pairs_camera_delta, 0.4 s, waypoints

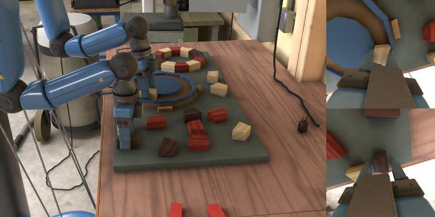R -102 86 1111, 0 88 48, -10 48 -87, 57. L -50 -60 1336, 15 90 41, -41 44 -80, 38. Base. Camera 657, -1 -88 -48

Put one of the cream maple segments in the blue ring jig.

R: position x=+0 y=-1 z=+0 rotation rx=-0.2 ry=+0.3 rz=-0.5 grip=-40 | L: position x=-1 y=+2 z=+2 rotation rx=+0.1 ry=-0.1 rz=+0.3 grip=+19 | base forward=+0 left=+0 turn_left=+0.0
